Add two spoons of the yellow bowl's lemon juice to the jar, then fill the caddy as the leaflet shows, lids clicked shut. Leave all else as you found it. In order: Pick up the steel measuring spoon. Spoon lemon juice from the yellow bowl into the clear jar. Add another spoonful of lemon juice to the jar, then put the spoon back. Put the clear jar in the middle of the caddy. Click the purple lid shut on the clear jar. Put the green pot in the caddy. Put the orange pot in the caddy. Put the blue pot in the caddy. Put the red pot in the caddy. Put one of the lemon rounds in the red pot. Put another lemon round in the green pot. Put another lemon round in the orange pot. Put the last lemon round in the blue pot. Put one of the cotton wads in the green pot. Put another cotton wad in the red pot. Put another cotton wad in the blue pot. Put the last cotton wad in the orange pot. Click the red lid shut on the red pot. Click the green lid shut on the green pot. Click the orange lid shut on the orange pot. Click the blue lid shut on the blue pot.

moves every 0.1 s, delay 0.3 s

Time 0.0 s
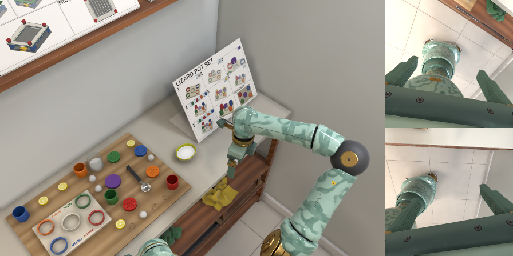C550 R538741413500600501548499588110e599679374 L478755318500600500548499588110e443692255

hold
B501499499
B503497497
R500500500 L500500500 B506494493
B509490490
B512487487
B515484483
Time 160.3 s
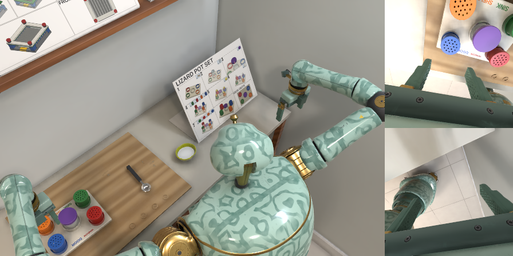C550 R597755483500600500581500558110e645690430 L385759360512599489569500573064e414724307

hold
hold
hold
hold
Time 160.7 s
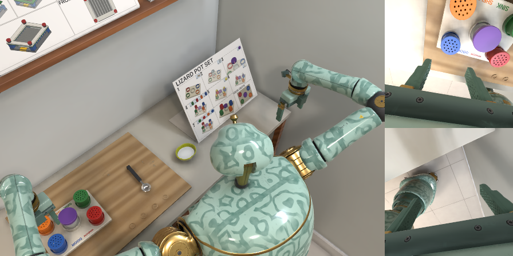C550 R597755483500600500581500558110e645690430 L385759360513599489569500573064e414724307

hold
hold
hold
hold
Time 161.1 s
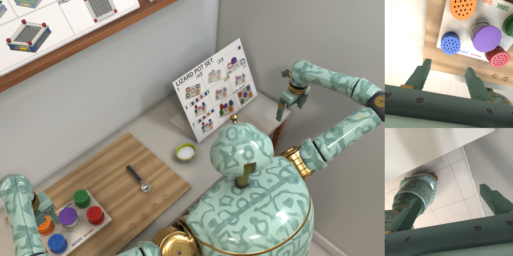C550 R597755483500600500581500558110e645690430 L385759360513599489569500573064e414724307

hold
hold
hold
hold
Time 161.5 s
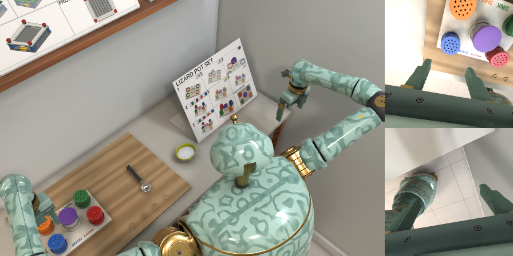C550 R597755483500600500581500558110e645690430 L385759360513599489569500573064e414725307

hold
hold
hold
hold
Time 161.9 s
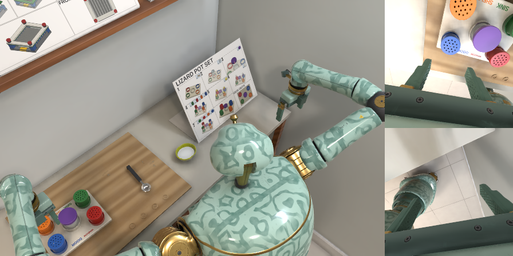C550 R597755483500600500581500558110e645690430 L385759360513599489569500573064e414725307

done
